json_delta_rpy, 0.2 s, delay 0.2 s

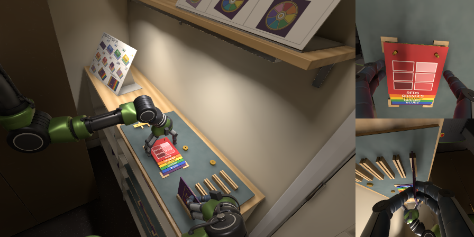R 508 -148 991, -3 67 -75, -100 -5 0, 0, tips 0 -7 144, 12 7 146, -12 7 146. L 541 155 918, 4 -3 -100, 100 4 3, 114, tips 0 66 145, 12 -66 146, -12 -65 146. Camera 263 -350 1527, 44 66 -61, 87 -48 11

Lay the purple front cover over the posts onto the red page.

{"right": {"position": {"x": 0.2, "y": 0.5, "z": 40.6}}, "left": {"position": {"x": -2.1, "y": -11.1, "z": 41.1}, "rotation": {"roll": 0.4, "pitch": -4.9, "yaw": -1.0}, "grip": 1.00, "thumb": {"thumb_x": 0.0, "thumb_y": -1.0, "thumb_z": 1.0}}}
